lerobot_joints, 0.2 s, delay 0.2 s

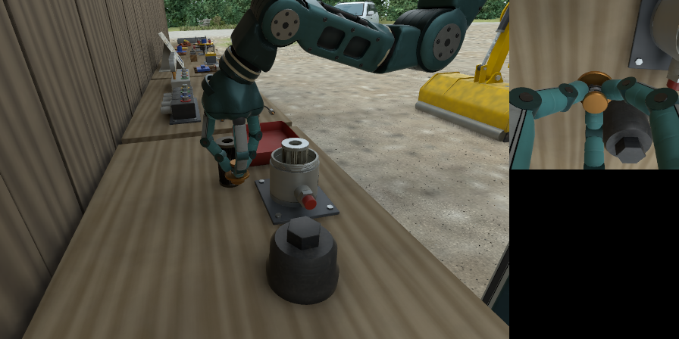R joints -61 24 83 -22 -73 -147, 349 415 133, 0 1 -100, -88 -47 -1, 16, tips 0 -15 151, 15 9 151, -14 8 152. Torso joints 831. Base. Camera 13 728 364, 60 -65 -47, -74 -67 -3
{"j1.pos": -61.5, "j2.pos": 24.2, "j3.pos": 83.3, "j4.pos": -21.6, "j5.pos": -73.2, "j6.pos": -146.7, "grip.pos": 11, "thumb_x.pos": 0.0, "thumb_y.pos": -15.5, "thumb_z.pos": 151.2, "index_x.pos": 14.7, "index_y.pos": 8.5, "index_z.pos": 151.5, "middle_x.pos": -14.1, "middle_y.pos": 8.1, "middle_z.pos": 151.5, "t1.pos": 831.0, "forward.pos": 0.0, "left.pos": 0.0, "turn_left.pos": 0.0}

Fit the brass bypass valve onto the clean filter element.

{"j1.pos": -57.5, "j2.pos": 15.6, "j3.pos": 108.1, "j4.pos": -20.0, "j5.pos": -88.4, "j6.pos": -153.4, "grip.pos": 1, "thumb_x.pos": 0.0, "thumb_y.pos": -6.1, "thumb_z.pos": 146.3, "index_x.pos": 1.7, "index_y.pos": -0.5, "index_z.pos": 143.4, "middle_x.pos": -1.7, "middle_y.pos": 0.2, "middle_z.pos": 144.5, "t1.pos": 831.0, "forward.pos": 0.1, "left.pos": 0.0, "turn_left.pos": 0.0}
